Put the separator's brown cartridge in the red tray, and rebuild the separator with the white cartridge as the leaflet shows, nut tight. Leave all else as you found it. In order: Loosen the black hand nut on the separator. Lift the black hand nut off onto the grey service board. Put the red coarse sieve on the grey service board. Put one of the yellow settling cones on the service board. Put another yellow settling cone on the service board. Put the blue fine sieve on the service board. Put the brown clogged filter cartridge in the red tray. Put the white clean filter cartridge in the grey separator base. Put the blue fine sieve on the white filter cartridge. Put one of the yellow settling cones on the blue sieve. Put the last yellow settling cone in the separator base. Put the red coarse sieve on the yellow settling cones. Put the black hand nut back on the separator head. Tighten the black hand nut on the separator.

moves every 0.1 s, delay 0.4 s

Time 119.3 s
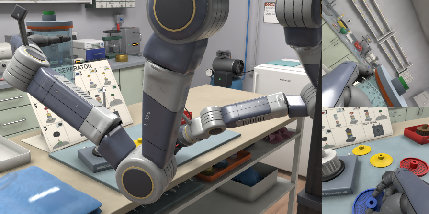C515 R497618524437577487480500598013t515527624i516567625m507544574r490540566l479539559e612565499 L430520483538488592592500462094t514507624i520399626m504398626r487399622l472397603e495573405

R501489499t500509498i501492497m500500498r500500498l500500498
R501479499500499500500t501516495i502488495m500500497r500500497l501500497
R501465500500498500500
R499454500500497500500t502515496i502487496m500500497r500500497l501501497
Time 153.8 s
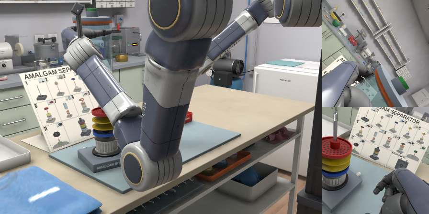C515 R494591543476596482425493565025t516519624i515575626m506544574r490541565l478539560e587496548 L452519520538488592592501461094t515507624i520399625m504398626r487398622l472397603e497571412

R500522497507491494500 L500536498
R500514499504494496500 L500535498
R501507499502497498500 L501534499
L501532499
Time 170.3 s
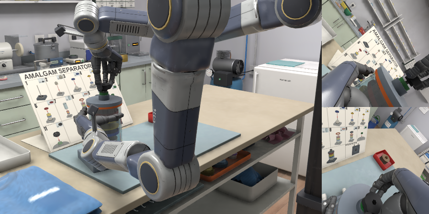C515 R456560529500600500529500596034t516521624i524571625m505570625r490543556l478542551e525519517 L455581525538489592592500462096t515518620i521390622m504388622r488387618l472390598e505574407

R502500500500446500500t499497500i500503500m500503500
R502500499500444500500t499496500i500504500m500504500
R502500499500444500500i500504500m501504500r500500503l500498504e544507527
R501499499500445500500m501503500r500499504l500499503
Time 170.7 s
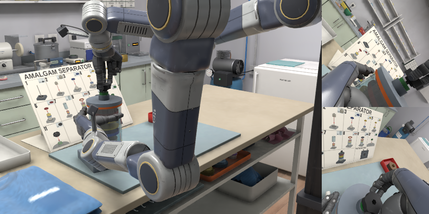C515 R456560529500600500511500599036t516520625i524572626m506571625r490543556l478542551e529521521 L454581525538489592592500462096t515518620i521390622m504388622r488387618l472390598e505574407

R500499500499449500500m501502500r500498507l501498506e533501516
R500499500499452501500r500499504l501499503e524496512
R500499500499454501500r500501503l500500502
R500499500499456501500r500500502l500500502
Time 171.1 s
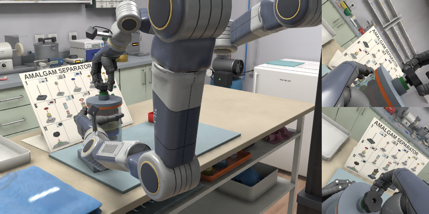C515 R457560529501600500427500568045t516516625i524577626m506576625r490542558l478541552e547524535 L455581525538489592592500462096t515518620i521390622m504388622r488387618l472390598e505574407

R500499500499456501500r500500502l501499502
R500499500500455500500l501499503
R500499500500454500500r500500501
R500499499500455500500r500499501e466485488
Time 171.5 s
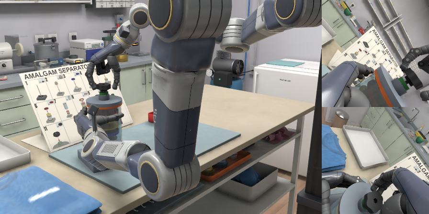C515 R457560529501600500400501503047t515516625i524577626m506577625r490542563l478540556e558524540 L455581525538489592592500462096t515518620i521390622m504388622r488387618l472390598e505574407

R500499498500458501500
R501498498500462501500r500499501
R501499498500475500500
hold
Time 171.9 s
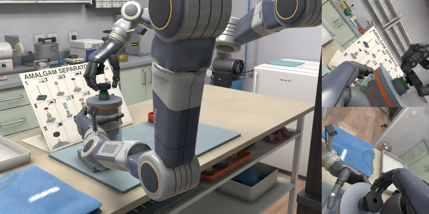C515 R457560529501600500420500440047t515516625i524578626m506577625r490541565l479539559e552523537 L455581525538489592592500462096t515518620i521390622m504388622r488387618l472390598e505574407

hold
hold
R502499500
hold
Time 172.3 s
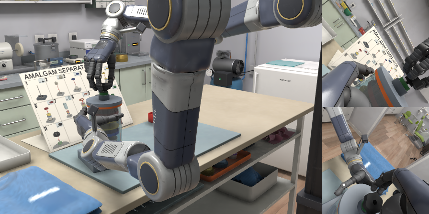C515 R456560529500600499454500411047t515516625i524578626m506577625r490540566l479539560e538516531 L454581525538489592592500462096t515518620i521390622m504388622r488387618l472390598e505574407

Rt500505500i500494500m500495500
hold
R501499499500501500500t500505500i500494500
R502499499500502500500t500505500i500494500m500501500
R502500499500502501500t500505500i500499500m500501500
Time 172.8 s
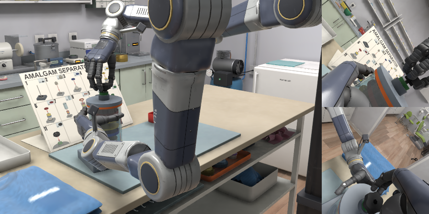C515 R457560529500600500455500411047t515516625i524578626m506577625r490540566l479539560e537515531 L455581525538489592592500462096t515518620i521390622m504388622r488387618l472390598e505574407

R502500499500502501500t500501500i500498500m500499500
R502500500500510500500t500507498i499495498m500495499r500500499l500500499
R501500500500525499500t501513497i499491498m500492498r500500497l501500497e525510514
R501500500500538500500t502515497i498490498m499491498
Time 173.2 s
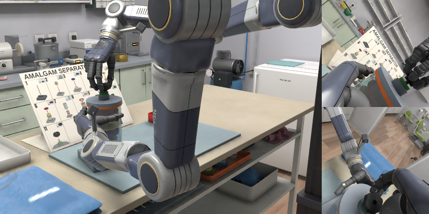C515 R456560529501600500453500411037t515520625i524572626m506574625r490540566l479539560e537516531 L455581525538489592592500462096t515518620i521390622m504388622r488387618l472390598e505574407

R502499500500544500500t502515497r500500497
R502499500500546500500r500500497l501500497
R501500500500546500500i499490498
R501500500501545501500r500500497
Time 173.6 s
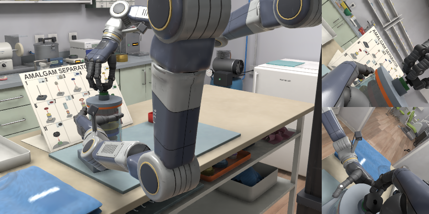C515 R456560529501600500438500422035t515522624i524571625m507574625r490540565l479539559e544519534 L455581525538489592592500462096t515518620i521390622m504388622r488387618l472390598e505574407

R502500500501545500500r500501497l500500498
R502500500500546500500
R502500500500546500500
R502500500500548499500t501514497r500501498l500501499
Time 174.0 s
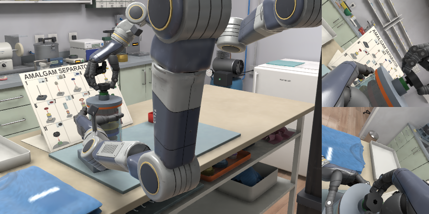C515 R456560529501600499403500477034t515523624i524571626m506573625r490540561l479539555e557523540 L455581525538489592592500462096t515518620i521390622m504388622r488387618l472390598e505574407

R502500500500553499500
R502500500501556499500e457494477
R502500500501556499500r500501499l500501499
R502499500500556499500
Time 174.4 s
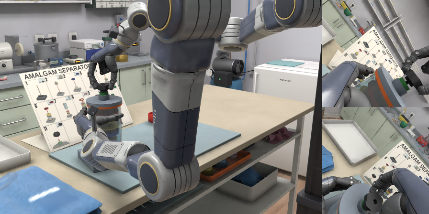C515 R456560529499600499410500543034t516523624i525571626m506573625r490541558l479539553e556523539 L454581525538489592592500462096t515518620i521390622m504388622r488387618l472390598e505574407

R503499500500556500500t499510498i498492499m501496499l500501499e456489462
R503500500501543500500r499501499l500501499
R503499499501520499500
R504499499t500513497i498493498m500495498
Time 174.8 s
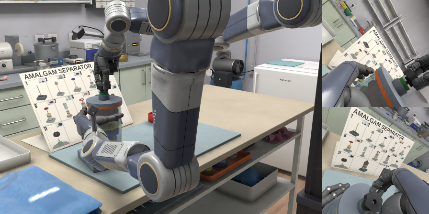C515 R456560529499600500469500595034t516522624i525571626m506572625r490542557l479540552e538521530 L454581525538489592592500462096t515518620i521390622m504388622r488387618l472390598e505574407

R504500499499500500500t500515497i498492498m500494498
Rt500516496i498491497m500493498
hold
R502499499500500500500
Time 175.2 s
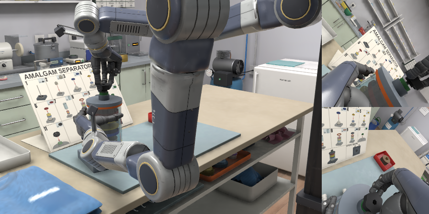C515 R456560529500600501529499596035t516522625i524570626m507572625r490543556l478541551e525518518 L454581525538489592592499462096t515518620i521390622m504388622r488387618l472390598e505574407

hold
hold
hold
R502499499500500500500
